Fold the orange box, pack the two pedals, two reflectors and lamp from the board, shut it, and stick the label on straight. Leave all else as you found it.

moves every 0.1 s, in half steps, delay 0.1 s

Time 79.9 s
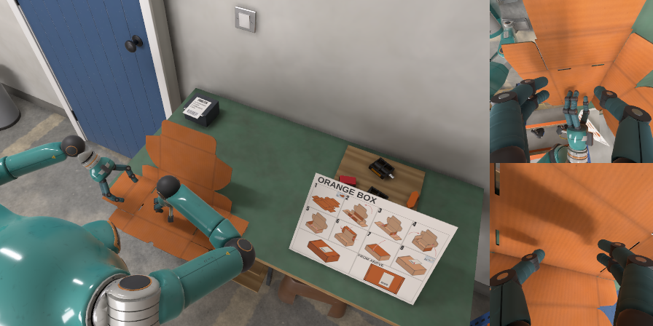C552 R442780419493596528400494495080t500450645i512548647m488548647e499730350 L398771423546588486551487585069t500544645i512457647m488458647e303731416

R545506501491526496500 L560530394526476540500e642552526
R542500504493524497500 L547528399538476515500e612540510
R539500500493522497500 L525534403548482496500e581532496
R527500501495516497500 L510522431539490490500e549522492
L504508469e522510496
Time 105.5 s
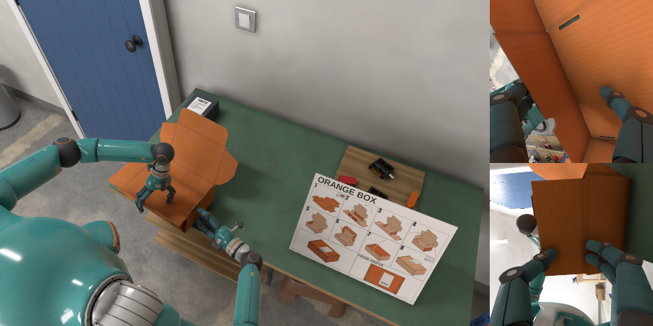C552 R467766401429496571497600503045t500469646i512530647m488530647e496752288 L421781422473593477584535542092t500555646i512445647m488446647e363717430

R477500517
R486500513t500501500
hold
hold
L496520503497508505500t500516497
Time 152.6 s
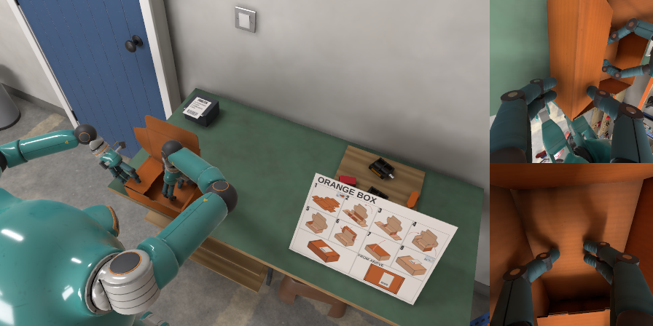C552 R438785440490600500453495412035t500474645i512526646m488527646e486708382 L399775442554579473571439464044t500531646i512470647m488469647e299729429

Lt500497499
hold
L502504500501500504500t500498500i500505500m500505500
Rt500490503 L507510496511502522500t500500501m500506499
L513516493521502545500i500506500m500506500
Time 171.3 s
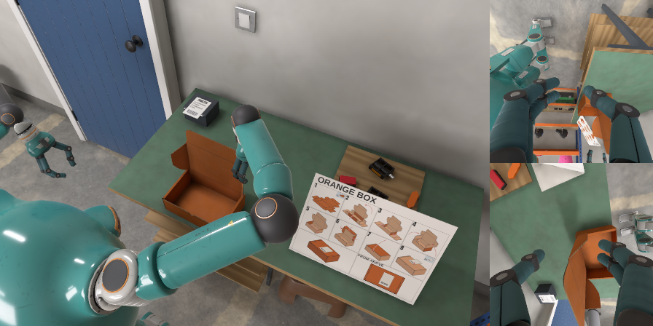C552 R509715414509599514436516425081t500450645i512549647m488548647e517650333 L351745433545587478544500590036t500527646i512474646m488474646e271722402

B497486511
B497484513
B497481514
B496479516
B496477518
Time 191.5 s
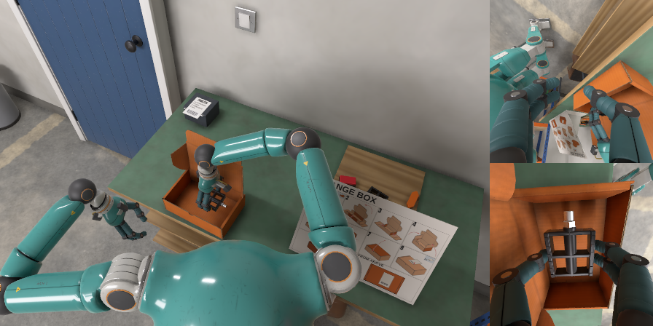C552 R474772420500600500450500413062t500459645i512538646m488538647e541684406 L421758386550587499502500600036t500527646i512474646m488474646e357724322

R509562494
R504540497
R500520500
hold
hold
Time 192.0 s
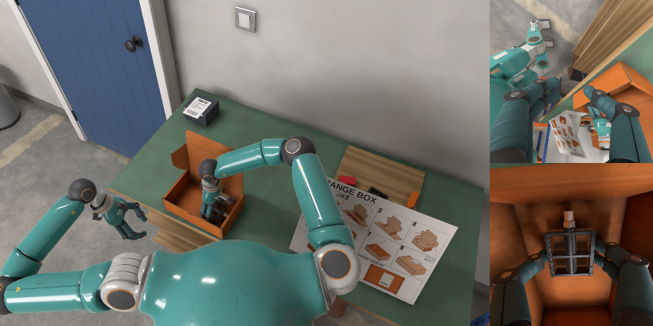C552 R476784419500600500450500413062t500459645i512538646m488538647e540690407 L421758386550587499502500600036t500527646i512474646m488474646e357724322

hold
hold
hold
R500498498
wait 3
Rt500515498i500488498m500488498
Rt500499500i500499500m500499500
Rt500499500i500501500m500501500
Rt500498500i500503500m500503500
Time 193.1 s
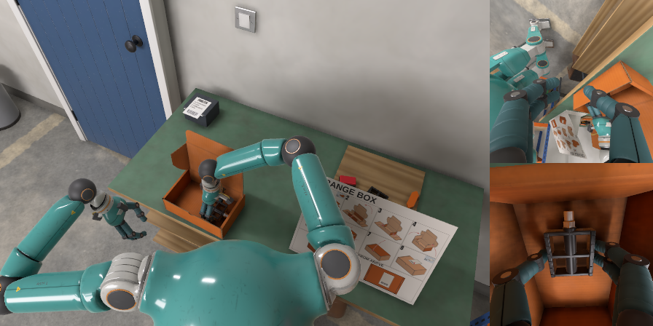C552 R476784419500600500450500413064t500457645i512539647m488539647e540690407 L421758386550587499502500600036t500527646i512474646m488474646e357724322

Rt500498500i500504500m500504500
Rt500497500i500504500m500504500
hold
Rt500499500m500502500
hold
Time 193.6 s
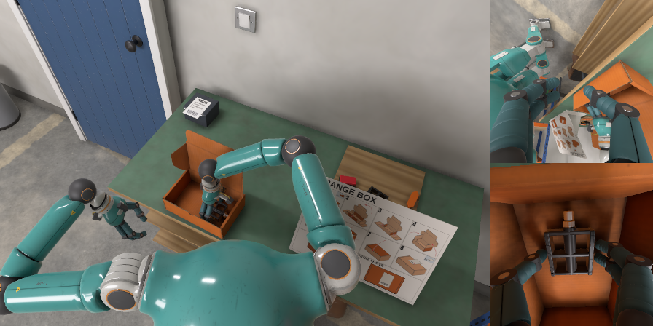C552 R476784419500600500450500413072t500454645i512544647m488544647e540690407 L421758386550587499502500600036t500527646i512474646m488474646e357724322

hold
R502472500
R502420500e513444493
R507388486500492500500
R520392459500478500500
R536420427498470498500
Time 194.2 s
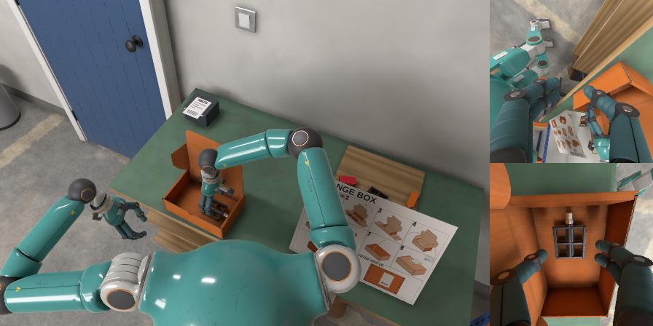C552 R478765415500600501457501410073t500454645i512544647m488544647e545676405 L421758386550587499502500600036t500527646i512474646m488474646e357724322

R548454405498474498500
R555482391500490500500
R556494386500510500500
R567500417498514498500e540466486
R584504473498502498500e569480488
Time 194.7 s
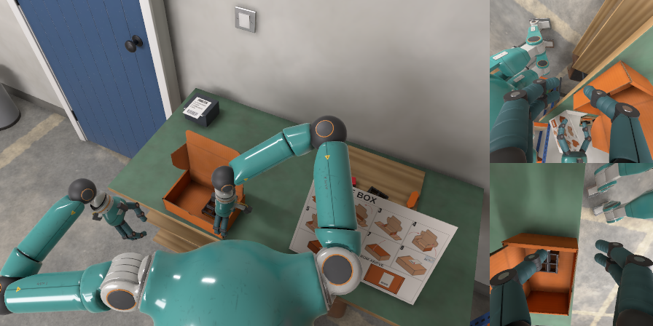C552 R492758389500600501462501407073t500454645i512544647m488544647e557664401 L421758386550587499502500600036t500527646i512474646m488474646e357724322

R590506531498482500500
R581508575498466500500
R572508602498458498500
R569508610500454498500
R569506608500452498500
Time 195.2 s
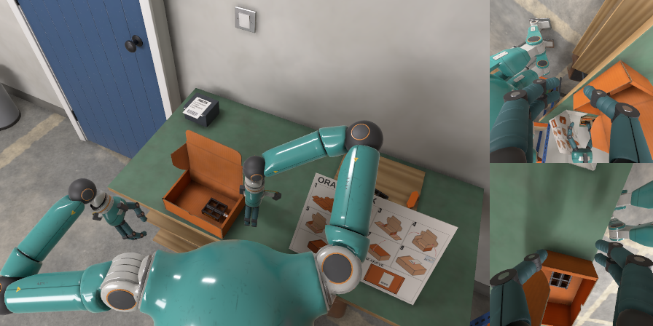C552 R514760408500600500491500400073t500454645i512544647m488544647e580669399 L421758386550587499502500600036t500527646i512474646m488474646e357724322

R571506606500452500500e549526490
R574506601500450500500e543520489
R583504595502442500500
R593500587502434500500
R603500575500428500500
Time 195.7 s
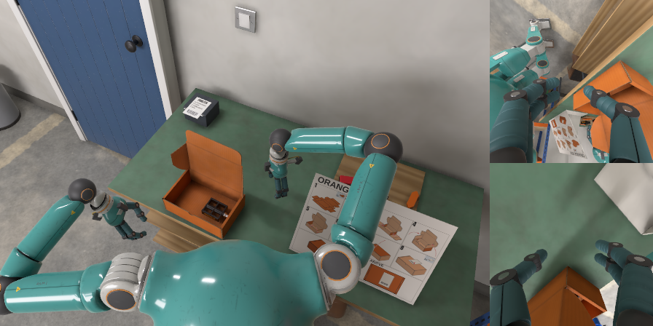C552 R536761434500600500540500408073t500454645i512544647m488544647e593676395 L421758386550587499502500600036t500527646i512474646m488474646e357724322

R608500562500424500500
R616500550500420500500
R621500531500418500500
R624502507500420502500e560508453
R626504487500420502500e564502442
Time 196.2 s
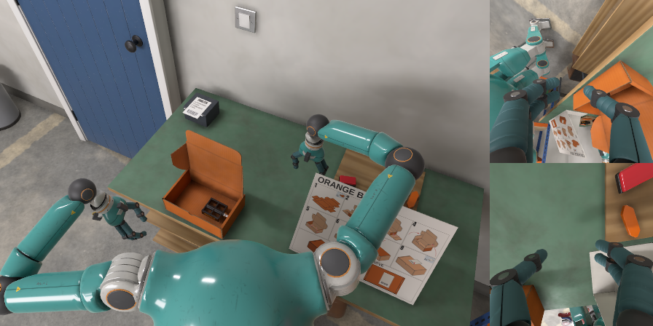C552 R567761445499600500591500457073t500454645i512544647m488544647e608681386 L421758386550587499502500600036t500527646i512474646m488474646e357724322

R625506474500422500500e563502436
R622506469500424500500e556504435
R622504469500426500500
R624506469500426500500
R624504469500424500500
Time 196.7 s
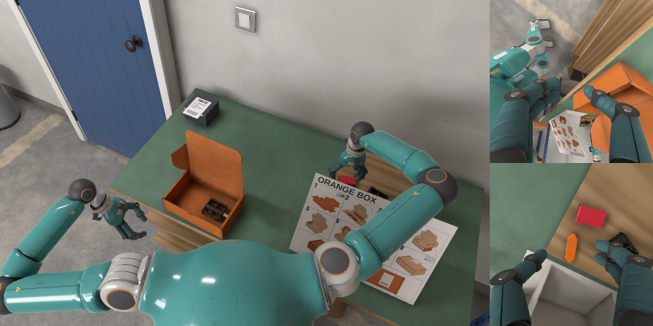C552 R601763437500600500597500526073t500454645i512544647m488544647e623682369 L421758386550587499502500600036t500527646i512474646m488474646e357724322

R622504469500424500500
R622506469500424500500
R597504476500442500500
R549502488500470500500
hold
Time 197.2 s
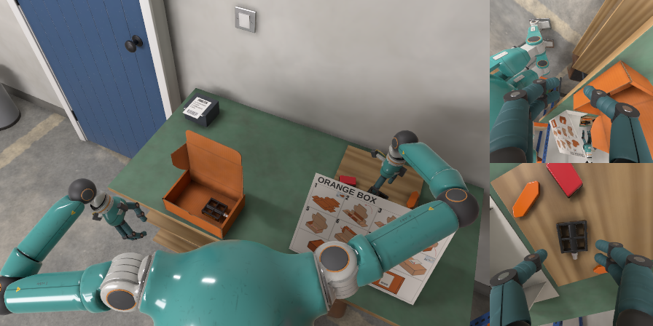C552 R627764430499600500569500572073t500454645i512544647m488544647e628684359 L421758386550587499502500600036t500527646i512474646m488474646e357724322

hold
hold
hold
R497526505500498500500t500496500i500504500m500504500
R493554507i500505500m500505500e493514524
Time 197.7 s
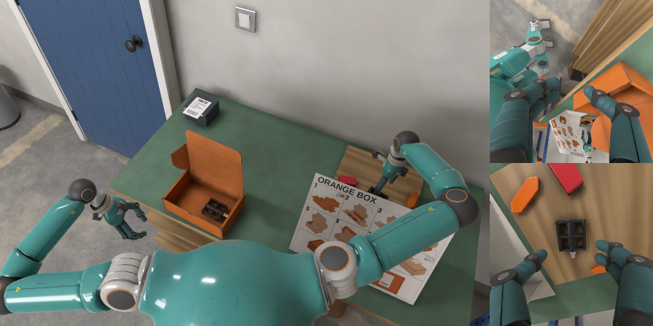C552 R627765431500600500568500573074t500454645i512545647m488545647e628685359 L421758386550587499502500600036t500527646i512474646m488474646e357724322

R495566507500498500500e491514526
R496562503
R500556500
R500548498
R500526500500500500500
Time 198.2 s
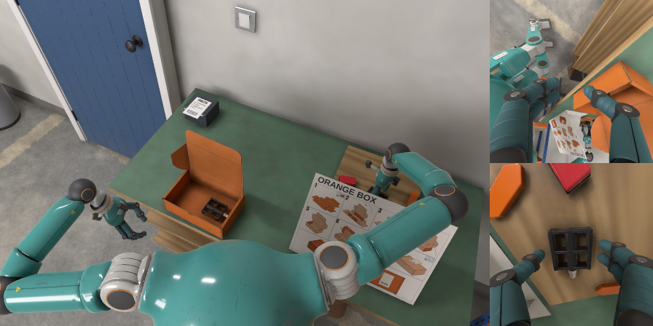C552 R626781431500600500568500573081t500451645i512549647m488548647e626689365 L421758386550587499502500600036t500527646i512474646m488474646e357724322

hold
R500500500
hold
R500500500t500506500i500496500m500496500
Rt500507500i500495500m500495500
Ri500495500
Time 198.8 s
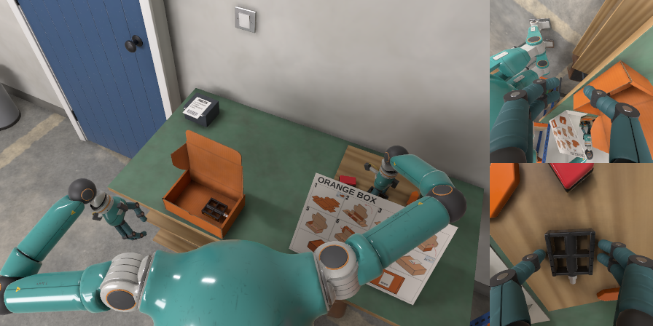C552 R626783431500600500568500573074t500455645i512546647m488546647e626690365 L421758386550587499502500600036t500527646i512474646m488474646e357724322

Rt500502500i500495500m500495500
Rt500504500i500495500m500495500
Rt500504500i500495500m500495500
Rt500505500i500495500m500495500
Rt500501500i500499500m500499500
Rt500511499i500492499m500492499
Rt500522496i500484498m500484498
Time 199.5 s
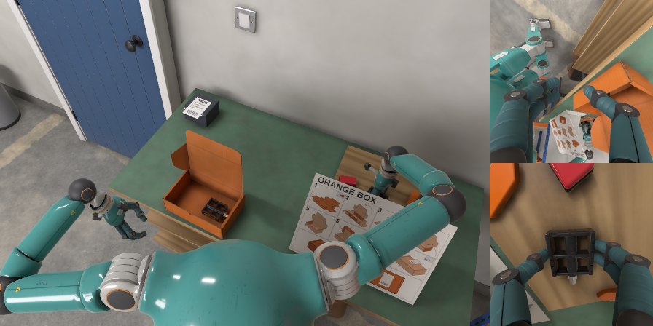C552 R626782431500600500568500574063t500460645i512540646m488540647e626690365 L421758386550587499502500600036t500527646i512474646m488474646e357724322

R500496500t500529493i500478496m500478496
R500476500
R496450503500502500500t500529493i500476496m500476496
R472428514500508500500
R444418524500520500500
R411442532500536500500
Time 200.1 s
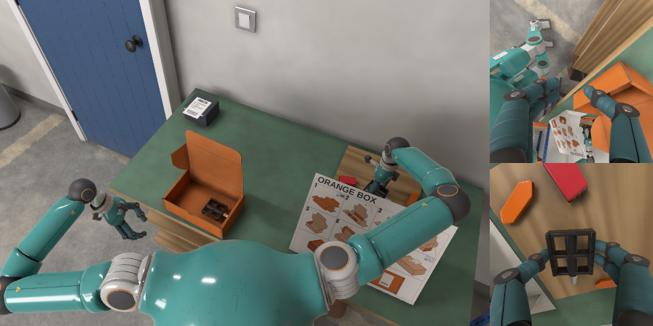C552 R620769434500600500573500568062t500461645i512539647m488539647e626685364 L421758386550587499502500600036t500527646i512474646m488474646e357724322

R388474533500548498500
R378494533500554498500e466492556
R376500531500558500500e459490559
R375502529500560500500
R375504529500558500500
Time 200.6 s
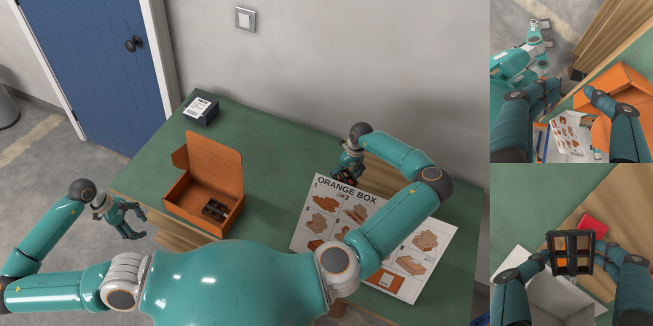C552 R588766443500600500597500526062t500461645i512539647m488539647e616684378 L421758386550587499502500600036t500527646i512474646m488474646e357724322

R376502531500558500500
R375502527500560500500e433498563
R374498513502566500500e432490555
R378492492502574500500
R394486460502580500500
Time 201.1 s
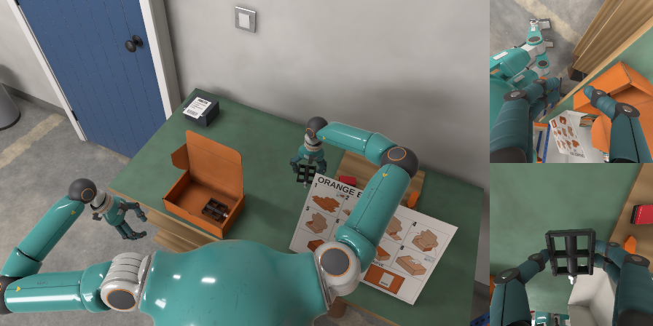C552 R555765447500600500594500467062t500461645i512539647m488539647e600682393 L421758386550587499502500600036t500527646i512474646m488474646e357724322

R408484429500586500500
R420478410502586500500e487458497
R428478398500586500500e485460497
R428482396500586500500e477462499
R424482399500586502500e464462505 Le500494498
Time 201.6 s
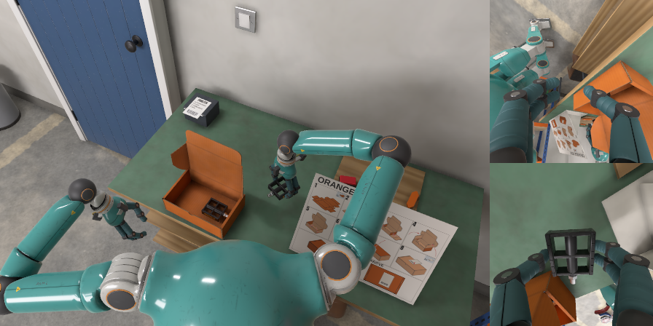C552 R532761424500600501544501410062t500461645i512539647m488539647e594673394 L421758386550587499502500600036t500527646i512474646m488474646e357724322

R423488401500586500500e451466512
R421492402498586500500e436472517
R417488403500584500500e424468518
R415488405500584500500e407464515
R405494423500580502500
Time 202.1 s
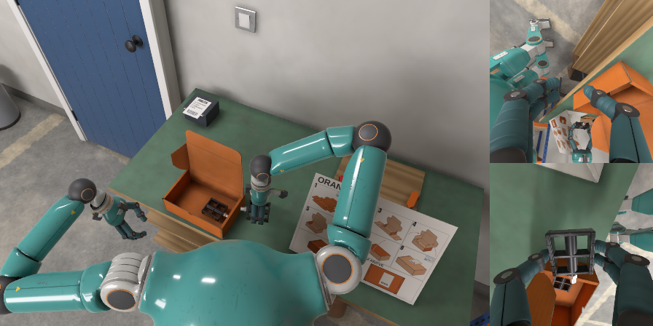C552 R510758397501600501469501405062t500461645i512539647m488539647e575663398 L421758386550587499502500600036t500527646i512474646m488474646e357724322

R393498446500574502500
R387504488498556500500
R386508531498536500500
R392512563500518502500
R399512578500506502500
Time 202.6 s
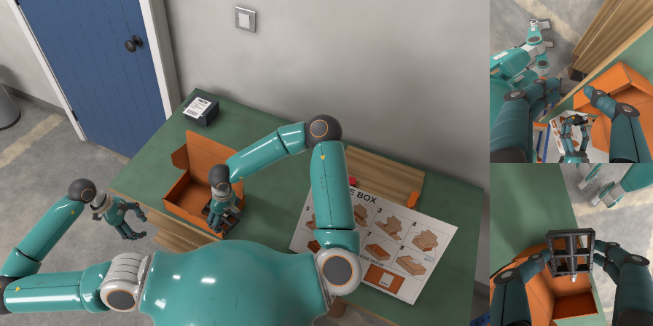C552 R481759398501600500431501428062t500461645i512539647m488539647e546666401 L421758386550587499502500600036t500527646i512474646m488474646e357724322

R412510589500492502500
R420508600500480502500
R436506607500470502500
R449504608500464502500
R469502578502472502500
